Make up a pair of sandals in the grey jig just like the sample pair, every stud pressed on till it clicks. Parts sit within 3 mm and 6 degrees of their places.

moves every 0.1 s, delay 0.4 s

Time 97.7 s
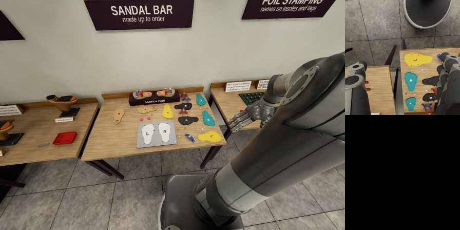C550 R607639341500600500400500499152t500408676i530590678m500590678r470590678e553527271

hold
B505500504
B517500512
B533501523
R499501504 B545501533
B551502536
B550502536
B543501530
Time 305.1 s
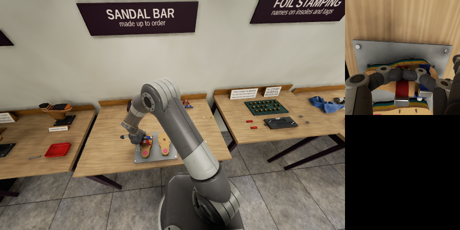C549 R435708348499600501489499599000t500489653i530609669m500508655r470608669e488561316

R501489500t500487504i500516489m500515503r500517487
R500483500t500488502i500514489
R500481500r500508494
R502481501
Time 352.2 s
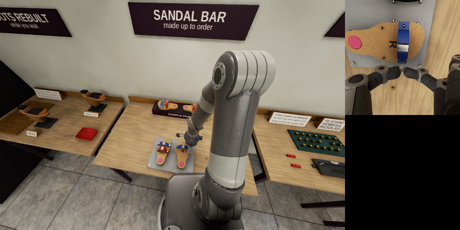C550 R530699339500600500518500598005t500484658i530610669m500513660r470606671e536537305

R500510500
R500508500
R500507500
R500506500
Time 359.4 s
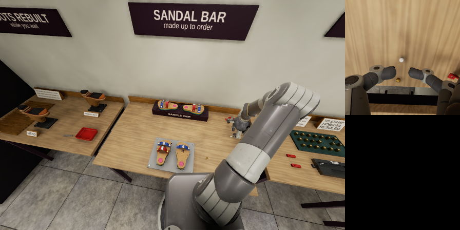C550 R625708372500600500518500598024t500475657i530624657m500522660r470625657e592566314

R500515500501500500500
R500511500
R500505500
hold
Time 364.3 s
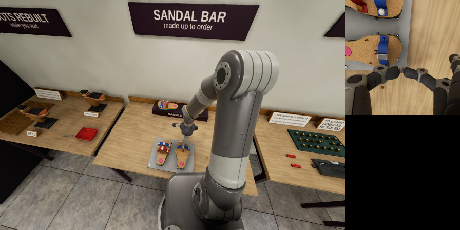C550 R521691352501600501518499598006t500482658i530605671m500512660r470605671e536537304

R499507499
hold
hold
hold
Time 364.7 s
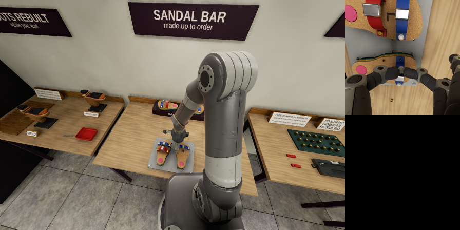C549 R508697344500600501517499599006t500482658i530605671m500512660r470605671e528538306

R501507501
R501513500
R500513500
R500511500
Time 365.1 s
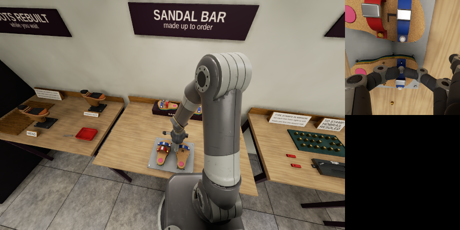C549 R508699343500600501517500599006t500482658i530605671m500512660r470605671e527539308

R500509500500500500500
R500507500
R500506500
R500505499
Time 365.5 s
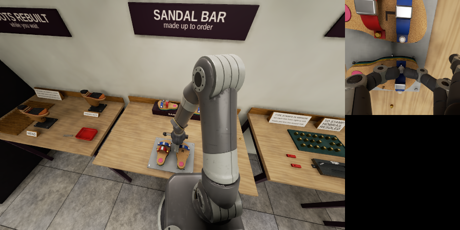C550 R508703343500600500517500599006t500482658i530605671m500512660r470605671e526542311

R500503500
R500501500
hold
hold
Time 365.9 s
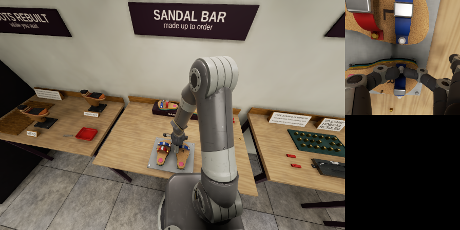C550 R508706343500600500517500599006t500482658i530605671m500512660r470605671e524544314

Rt500502499m500498499
Rt500500501m500499500
Rt500498500m500502500
Rt500497500m500503500
Rt500496500i500502499m500506500r500502499
Rt500499500i500511493r500511493
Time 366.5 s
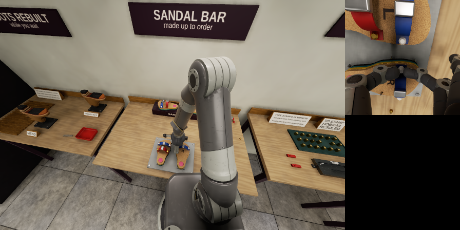C550 R508707343500600500517500599006t500482658i530605671m500512660r470605671e524545315

Ri500514490r500514490
Ri500514490r500514490
R500498500i500509492r500510492
R501494499i500506495r500506495
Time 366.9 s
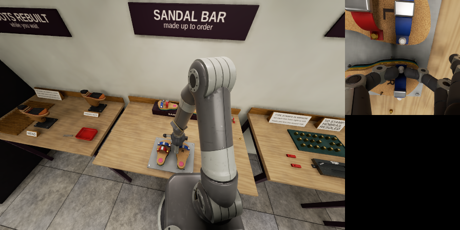C550 R508707343500600500517500599011t500480658i530606671m500514660r470606671e524545315

R501494498t500505500i500504497m500495500r500503497
R500497499r500502498
Rt500505500m500495500
Rt500504500m500495500
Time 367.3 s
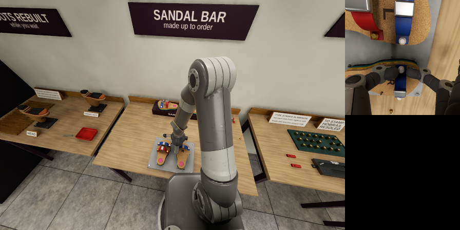C550 R508707343500600500517500599014t500480658i530621660m500517660r470621660e524545314

Rt500504500m500495500
Rt500504500m500495500
Rt500504500
Rt500501500m500499500
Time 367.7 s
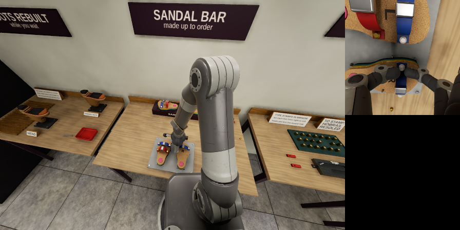C550 R508705343500600500517500599006t500484658i530624658m500513660r470624657e524543313

R500502500t500501499i500500499m500496498r500498502
R500506499t500501498i500497502r500493506
R500509499i500496503
R501512498t500502499i500498501m500496498r500493505
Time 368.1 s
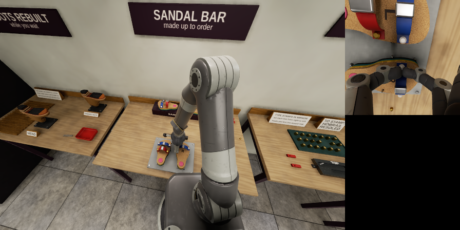C550 R508705343500600500517500599000t500488658i530623659m500509661r470624657e524543313

R501515498i500499500r500493505
R501518498i500501499r500492505
R501518498i500502498r500492505
Rr500493505
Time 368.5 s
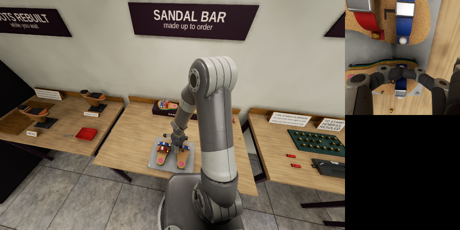C549 R508707343500600500517500599000t500488656i530616664m500507658r470619661e524544314

Ri500503497r500495503
hold
hold
R501513499
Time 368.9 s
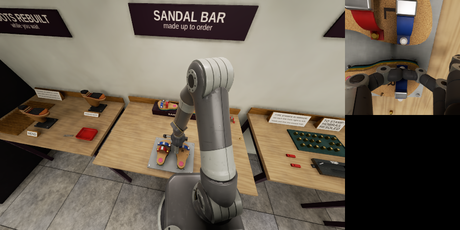C549 R508708344500600501517499599000t500489653i530610668m500508655r470611667e522545316

R501508499i500505496m500495504
R501501500t500499504m500499504r500505497
R500495500t500494504i500513490m500506504r500513491
R500488500t500483503i500512491m500519503r500517488
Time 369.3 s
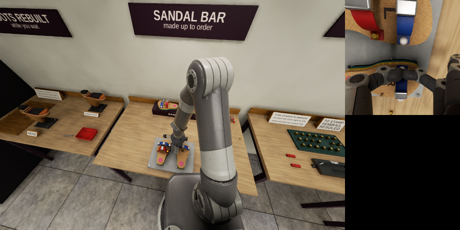C549 R508708343500600501517499599000t500489652i530608670m500508654r470605670e522545316

R502482502500502500500t500481503m500520502r500515489
R510480510500508500500r500507494e517490490
R520483518499516500500i500505496r500503497e520493494
R532488525499525500500i500505496
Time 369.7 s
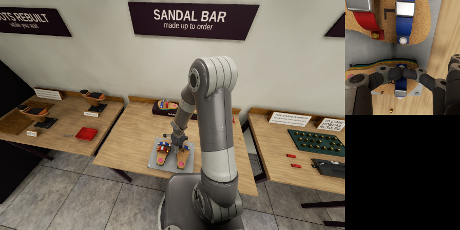C550 R508706343500600500517500599001t500486656i530611668m500510659r470613666e524544314

R541494527500531500500t500499499i500505496
R547498524500535500500i500505495
R550500520500537500500i500505496
R550500521501537500500
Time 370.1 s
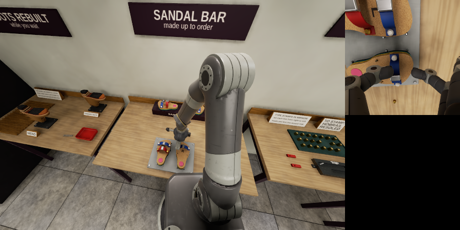C550 R514698348500600500534500594035t500469659i530618663m500528661r470624657e530540309

R549500523501536499500
R548500524500536499500i500504496
R547501525500536500500
R547501526500536500500
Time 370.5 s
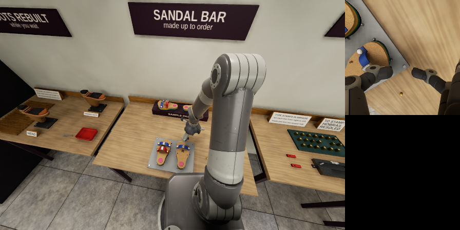C550 R535697358500600500578501562037t500469658i530621660m500529661r470624657e537541311

R547500526500536499500i500504496
R547500526501535499500e512514515
R547500526501535499500e513516516
R548500526500536499500
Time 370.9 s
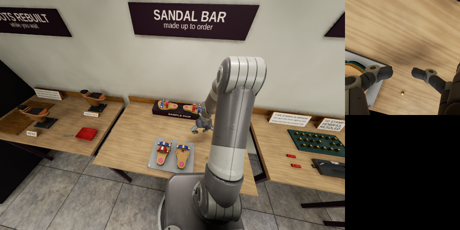C550 R556697369499600500599501511037t500469658i530622660m500529661r470624657e543545316

R546500527500535500500
R546500527501535500500
R547500526501536499500
R547501525501535499500
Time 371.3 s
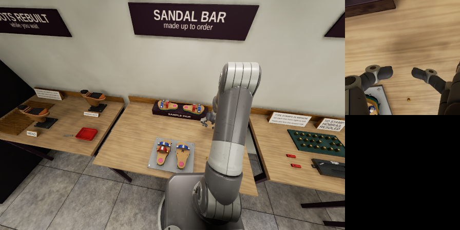C549 R577697381500600499590500457037t500469658i530622660m500529661r470624657e548552323

R547501526500535499500
R547500526500535499500
R547500526501536499500
R547500526501536500500
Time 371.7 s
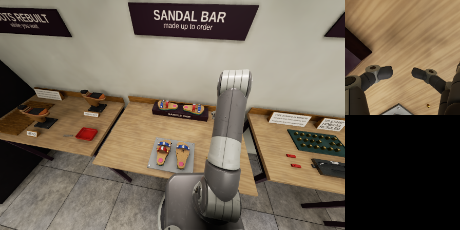C550 R598697393499600500553500415037t500469658i530622660m500529661r470624657e552562332

R546500525501534500500
R541502523501530499500
R533504519501525499500
R522506512501516499500
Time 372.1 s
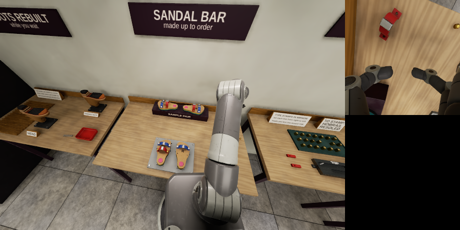C550 R619697404500600499501499400037t500469658i530622660m500529661r470624657e559578340

R513507507501508499500
R505504503502503499500
hold
R499499500501500500500
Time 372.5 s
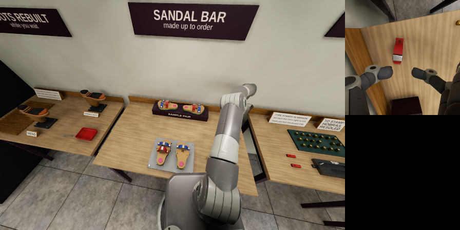C550 R635698413500600499459499409037t500469658i530622660m500529661r470624657e571598344

R500500501500500500500
hold
R500500500
hold
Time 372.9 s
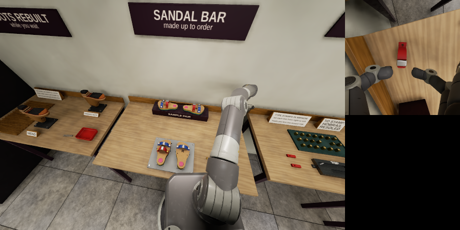C550 R637700414500600500454500411037t500469658i530622660m500529661r470624657e574602344

hold
hold
R499500499
hold
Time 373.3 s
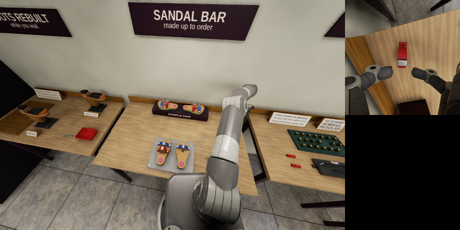C550 R637700414500600500454500411037t500469658i530622660m500529661r470624657e574602344

hold
hold
R500506501
R501512502
R501519501
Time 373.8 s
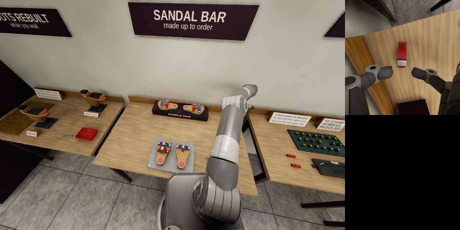C550 R637700414500600500454500411037t500469658i530622660m500529661r470624657e573602344

R500522500
R500518500
R500513500
R500507500
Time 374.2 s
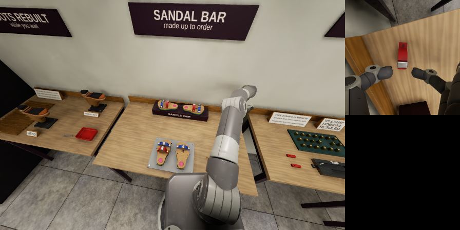C550 R637704414500600500454500411037t500469658i530622660m500529661r470624657e574604344

hold
hold
Rt500504500i500503497m500495499
Rt500505500m500494499
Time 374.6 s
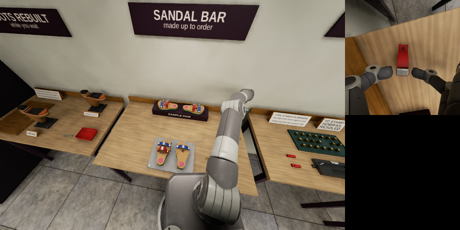C550 R637711414500600500454500411037t500469658i530622660m500529661r470624657e575609345

Rt500505500
Rm500495500
Rt500503500m500495500
Rm500495500
Rt500499499i500503497m500499499r500500501
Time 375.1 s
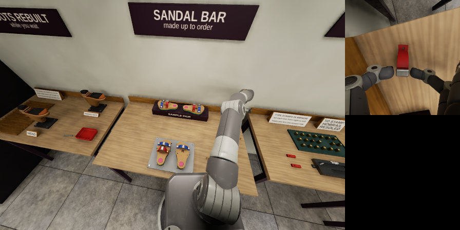C550 R637711414500600500454500411029t500472658i530621660m500524660r470624657e575610345

Rt500501499i500501499m500496498r500497503
Rt500502498i500496503m500495497r500493506
Rt500504499i500493505m500494498r500493506
Rt500504499i500493506r500492506
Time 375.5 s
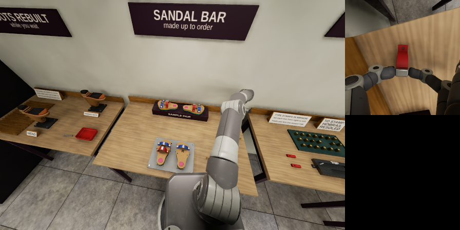C550 R637711414500600500454500411024t500474658i530621660m500521661r470624657e575609345

Ri500496503r500492506
Rt500504499i500498501m500494498r500492506
R500499500r500492505
R500494500i500498501r500492505
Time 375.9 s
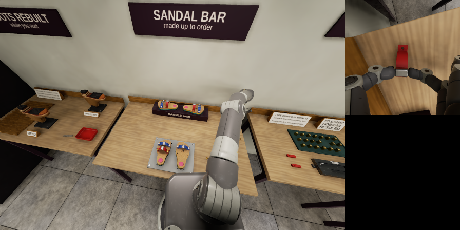C550 R637711414500600500454500411023t500474657i530612668m500520660r470619662e575610345

R500489500i500496503m500494497r500492505
R500486500i500495503r500492505
R500486500i500496502r500492504
R500491500i500500499
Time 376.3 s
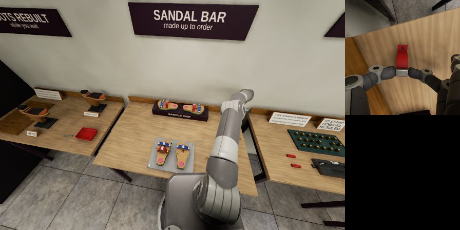C550 R637711414500600500454500411023t500474658i530608670m500520660r470609669e575610345

Ri500499500r500496502
Ri500496502r500496501
Ri500493503r500497501
B499500500
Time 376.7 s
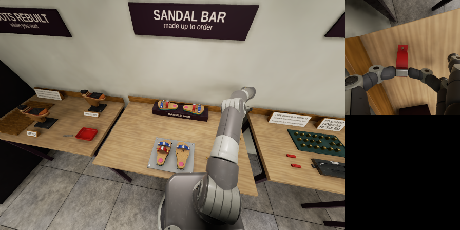C550 R637705414500600500454500411023t500474658i530603673m500520660r470599675e574606344

Ri500495502 B492500500
B482500500
B478500500
B485500501
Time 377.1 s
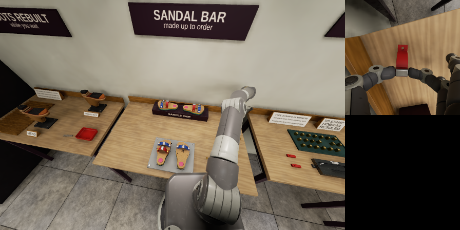C550 R637705414500600500454500411023t500474658i530599674m500520660r470594676e574606344

hold
hold
hold
hold
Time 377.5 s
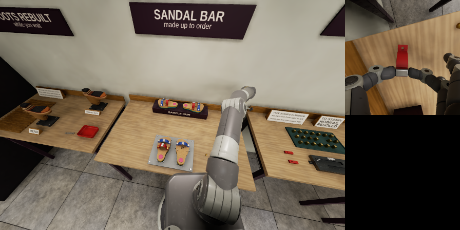C549 R637705415500600500454500411023t500474658i530596676m500520660r470594676e574606346

hold
hold
hold
hold
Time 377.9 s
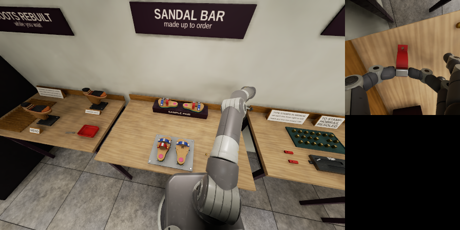C549 R637705414500600500454500411023t500474658i530596676m500520660r470594676e574606345

R499494499500499500500
R496487498500497500500
R489478493500491500500
R480474487500484500500
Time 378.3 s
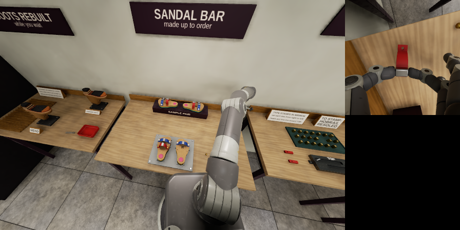C550 R637705414500600500454500411023t500474658i530596676m500520660r470594676e574606344

R470473480500476500500
R463477475499470500500
R458482472499466500500
R457486471499464500500
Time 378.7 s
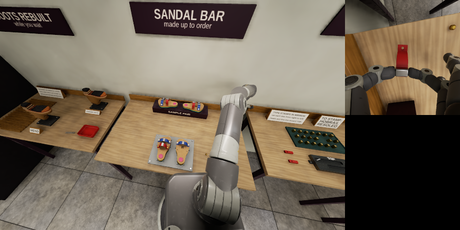C550 R634698412500600500464500407023t500474658i530596676m500520660r470594676e571599344

R456490471499464500500
R456493470498464500500
R455496470498463501500
R456498471499463501500
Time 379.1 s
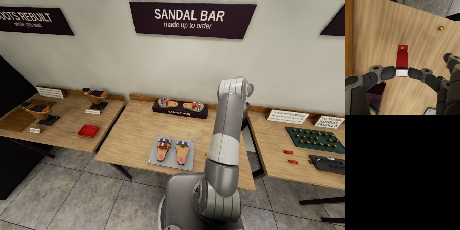C550 R615689400500600501517501401023t500474658i530596676m500520660r470594676e557570336

R456500471499463500500
R456500471499464500500
R455500471499464501500
R456500470499464501500e495480476
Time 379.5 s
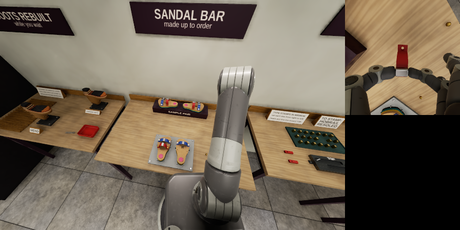C550 R598687388500600501562500421023t500474658i530596676m500520660r470594676e551558328

R456500470499463500500e495482476
R456499471499463500500
R455500472499463500500
R455500473499463501500
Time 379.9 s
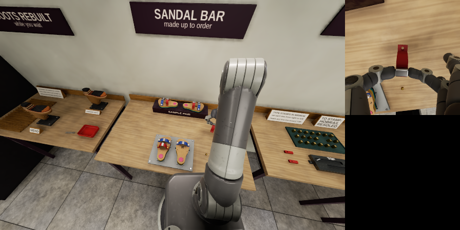C550 R578687375500600500594500467023t500474658i530596676m500520660r470594676e546546317

R454500476499462501500
R453500478499462500500
R452500478499462500500
R453500477499463501500
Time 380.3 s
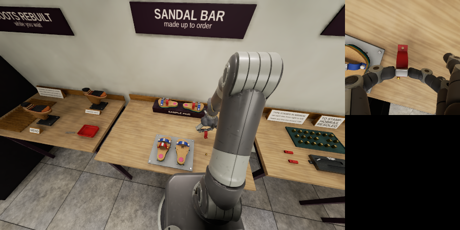C550 R558687363501600500597499525023t500474658i530596676m500520660r470594676e543539307

R457500472499465501500
R461500468500468500500
R468499469500474500500
R475500473499479501500
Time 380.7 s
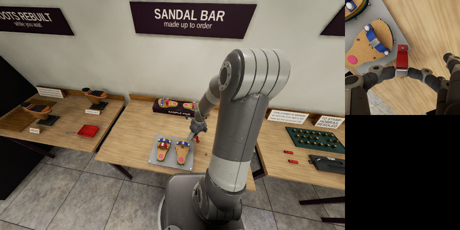C550 R537687353501600500567499575023t500474658i530596676m500520660r470594676e538535300

R485503483499487501500
R494505492499494501500
R497504498
hold
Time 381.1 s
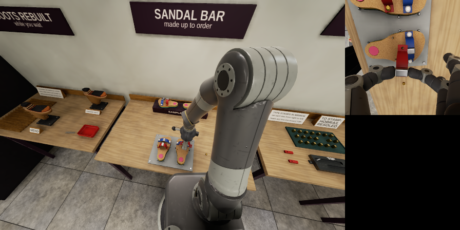C549 R522686339502600500527499596023t500474658i530596676m500520660r470594676e534531293

hold
hold
hold
hold
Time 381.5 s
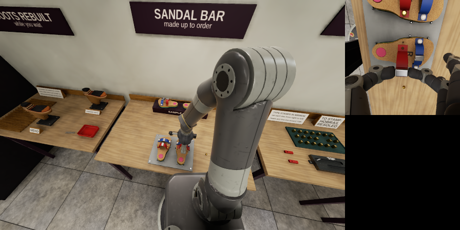C550 R518688336501600500517500599023t500474658i530596676m500520660r470594676e533531293

R501500500
hold
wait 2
R499506501501500501500
R498512501501499503500
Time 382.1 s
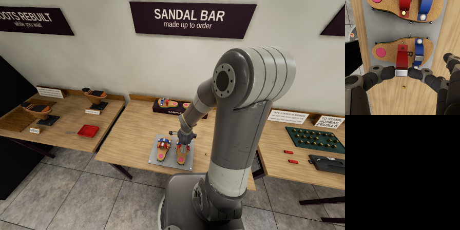C550 R518688336500600499518500598023t500474658i530596676m500520660r470594676e533531293

R498516500501499504500
R498517500
R499514499500500501500
R499509500
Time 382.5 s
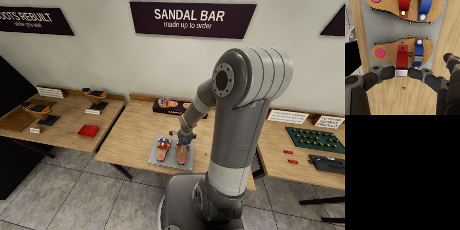C549 R518690336499600500517500598023t500474658i530596676m500520660r470594676e533532294

R500506500
R501506499
R500507500
R500506500
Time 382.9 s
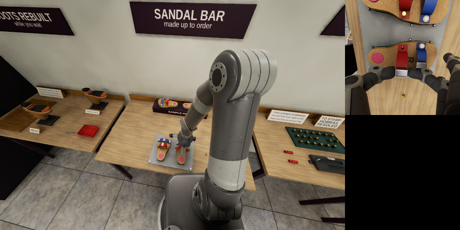C550 R517696336496600501517500599023t500474658i530596676m500520660r470594676e534535301

R500504500
hold
hold
Rt500502500m500495498
